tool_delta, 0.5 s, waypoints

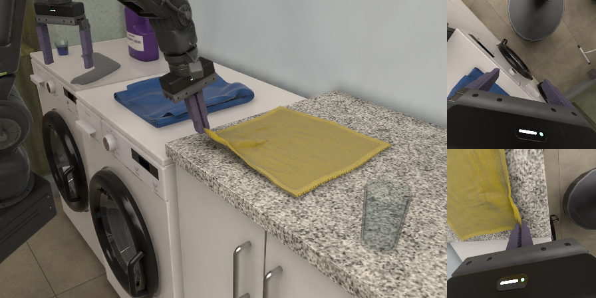R -53 415 921, 19 97 16, -78 25 -58, 4. L -398 319 1115, 0 100 0, -94 0 33, 110. Camera 1361, 0 46 89, 100 1 0

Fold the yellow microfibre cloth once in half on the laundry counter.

R485522509505498485496 L500500500500500500500
